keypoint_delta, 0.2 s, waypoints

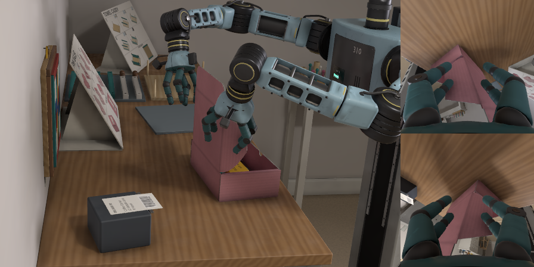R -21 477 1594, 15 91 -39, 54 26 80, 53, tips 19 -35 131, 19 34 131, -19 35 131, -19 -35 131. L 85 478 1303, -14 91 40, -93 -26 27, 54, tips 19 35 131, 19 -35 131, -19 -35 131, -19 35 131. Base. Camera 661, 2 34 94, 100 -6 0

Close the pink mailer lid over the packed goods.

R510500493496498497501501503t500500500i500500500m500500500r500500500 L502500510494498501502501497t500500500i500500500m500500500r500500500 B500500500
